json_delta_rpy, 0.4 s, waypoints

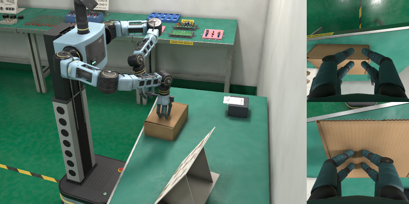R 534 -51 103, 0 0 -100, 1 100 0, 17, tips 19 -16 131, 19 17 131, -19 16 131, -19 -16 131. L 396 69 129, 34 -1 -94, 1 100 -1, 15, tips 18 16 131, 19 -16 131, -19 -16 131, -19 16 131. Base. Camera 1112 -1570 1193, -33 78 -53, 93 38 -2

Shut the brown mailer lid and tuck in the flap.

{"right": {"position": {"x": -1.7, "y": 0.3, "z": -12.1}, "rotation": {"roll": 0.1, "pitch": -0.1, "yaw": 0.0}, "grip": 0.16, "thumb": {"thumb_x": 0.0, "thumb_y": 0.2, "thumb_z": -0.1}, "index": {"index_x": 0.0, "index_y": 0.6, "index_z": -0.8}, "middle": {"middle_x": 0.0, "middle_y": 0.3, "middle_z": 0.1}, "ring": {"ring_x": 0.0, "ring_y": -0.4, "ring_z": 0.1}}, "left": {"position": {"x": -10.3, "y": 34.8, "z": 29.4}, "rotation": {"roll": 0.3, "pitch": 0.3, "yaw": 0.1}, "thumb": {"thumb_x": 0.0, "thumb_y": 0.2, "thumb_z": 0.1}, "index": {"index_x": 0.0, "index_y": -0.1, "index_z": -0.1}, "middle": {"middle_x": 0.0, "middle_y": 0.5, "middle_z": -0.6}, "ring": {"ring_x": 0.0, "ring_y": 0.1, "ring_z": -0.6}}, "base": {"forward": -0.3, "left": 0.0, "turn_left": 0.0}}
